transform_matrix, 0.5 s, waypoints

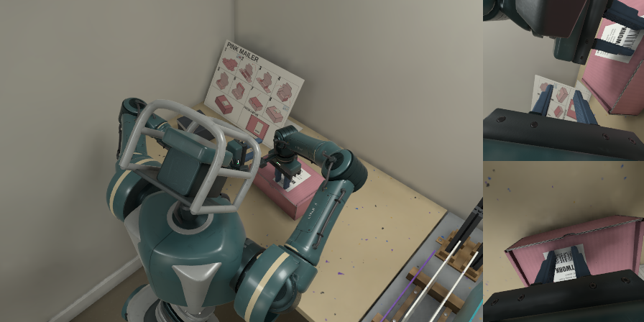R 472 31 87, 2 -1 -100, 22 97 0, 30. L 477 147 178, 97 -18 -16, -16 3 -99, 40. Base. Camera -306 -407 1089, 55 43 -71, 63 -78 1
right matrix: -0.974 0.224 0.019 0.472 0.224 0.974 -0.006 0.031 -0.020 -0.002 -1.000 0.087; gripper: 0.030
left matrix: -0.178 -0.157 0.971 0.477 -0.984 0.025 -0.176 0.147 0.003 -0.987 -0.159 0.178; gripper: 0.040
base: 0.000 0.000 0.000

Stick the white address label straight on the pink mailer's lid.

right matrix: -0.977 0.212 0.017 0.472 0.212 0.977 -0.008 -0.013 -0.018 -0.004 -1.000 0.137; gripper: 0.060
left matrix: -0.177 -0.156 0.972 0.478 -0.984 0.024 -0.175 0.147 0.004 -0.987 -0.158 0.177
